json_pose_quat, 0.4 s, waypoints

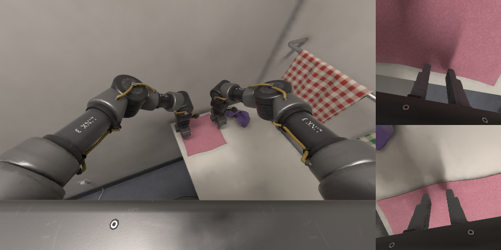R 609 -185 41, 4 -12 -99, -94 -34 0, 27. L 535 25 37, 0 0 -100, -94 -34 0, 27. Base. Head 0 56. Camera 122 0 760, 56 0 -83, 0 -100 0
{"right": {"position": [0.609, -0.185, 0.041], "rotation": [0.037, 0.816, -0.574, 0.051], "gripper": 0.027}, "left": {"position": [0.535, 0.025, 0.037], "rotation": [0.000, -0.818, 0.576, 0.000], "gripper": 0.027}, "base": [0.000, 0.000, 0.000], "head": [0.001, 0.977]}

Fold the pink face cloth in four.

{"right": {"position": [0.610, -0.186, 0.017], "rotation": [0.036, 0.816, -0.574, 0.053]}, "left": {"position": [0.536, 0.025, 0.015], "rotation": [0.001, -0.818, 0.576, -0.002]}, "base": [0.001, 0.000, 0.001]}
